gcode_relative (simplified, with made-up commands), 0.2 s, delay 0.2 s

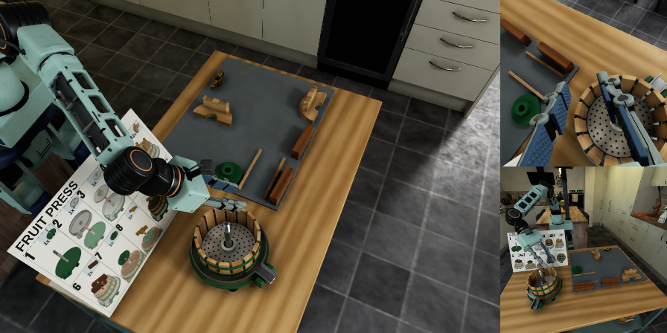R 762 -95 1091, 49 44 -75, 67 -75 0, 40. Base. Camera 951 -506 1867, -19 53 -82, 94 33 0

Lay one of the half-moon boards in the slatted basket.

G91 G1 X-8.5 Y52.5 Z-6.5 A-4.1 B2.7 C12.2 S39.5
